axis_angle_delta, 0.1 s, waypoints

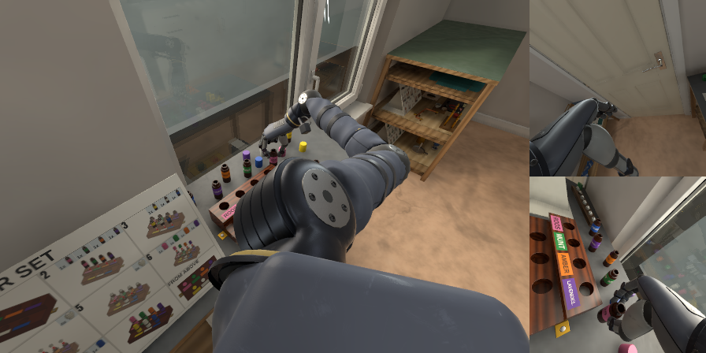R 178 -701 87, 0 0 -100, 98 18 0, 23, tips 15 27 124, 24 64 125, 6 66 125, -9 40 60, -21 40 54. L 440 319 475, 0 0 -100, -100 0 0, 96, tips 15 12 123, 21 -106 124, 4 -106 125, -13 -107 122, -28 -104 102. Base. Head -77 46. Camera 68 -79 624, 16 -68 -72, -97 -22 0

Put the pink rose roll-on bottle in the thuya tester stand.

right position: 1.5 2.4 4.0; rotation: -0.04 -0.74 -0.67 0.1; gripper: 0.8; thumb: 0.2 1.6 -0.5; index: -0.2 -0.9 -0.3; middle: 0.0 -0.9 -0.3; ring: 0.0 0.1 -0.2; little: 0.0 0.1 -0.2
left position: 0.0 0.1 0.0
base: 0.0 0.0 0.0
head: 0.1 0.0
